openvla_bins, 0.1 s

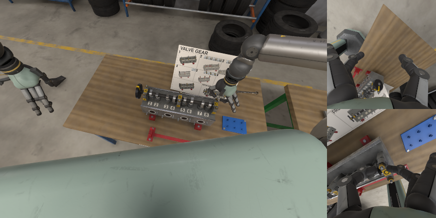R 293 -56 688, 0 45 89, 79 54 -28, 20, tips 0 -19 128, 23 103 129, 0 18 131, -23 102 129. L -505 -71 557, -1 44 90, -29 -86 42, 83, tips 0 52 145, 23 -102 130, 0 -49 146, -23 -102 129. Base. Camera 784, 0 -44 -90

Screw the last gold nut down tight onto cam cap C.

128 128 128 128 113 96 40 128 128 128 128 128 128 128 128 128 128 128 128 128 128 128 128 128 128 170 128 128 128 128 128 128 128 128 128 128 128 128 128 128 128
